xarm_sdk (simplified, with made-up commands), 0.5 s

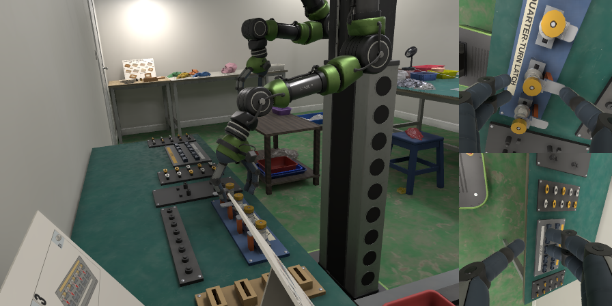R 224 -198 249, 47 7 -88, 87 12 48, 26, tips 0 -22 145, 12 21 147, -12 21 147. L 438 238 74, -2 0 -100, 99 17 -2, 60, tips 0 39 146, 12 -38 146, -12 -37 147. Base. Camera 706 1006 450, -30 -90 -31, -94 33 -6
right.set_servo_cartesian([223.9, -198.0, 248.6, 151.5, 0.0, 97.8])
right.set_gripper_position(173)
right.move_thumb(0.0, -21.8, 145.3)
right.move_index(11.5, 20.7, 146.8)
right.move_middle(-11.5, 21.1, 146.9)
left.set_servo_cartesian([438.3, 237.6, 74.3, -178.8, 0.0, 99.7])
left.set_gripper_position(404)
left.move_thumb(0.0, 39.2, 145.6)
left.move_index(11.5, -38.1, 146.5)
left.move_middle(-11.5, -37.5, 146.6)
base.move(0.0, 0.0, 0.0)

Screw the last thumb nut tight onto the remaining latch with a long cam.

right.set_servo_cartesian([223.9, -198.1, 248.5, 151.5, 0.0, 97.8])
right.set_gripper_position(172)
right.move_index(11.5, 20.4, 146.7)
right.move_middle(-11.5, 20.8, 146.9)
left.set_servo_cartesian([441.5, 246.5, 101.1, -178.8, 0.0, 113.6])
left.set_gripper_position(406)
left.move_thumb(0.0, 39.1, 145.6)
left.move_index(11.5, -38.2, 146.6)
left.move_middle(-11.5, -38.1, 146.6)
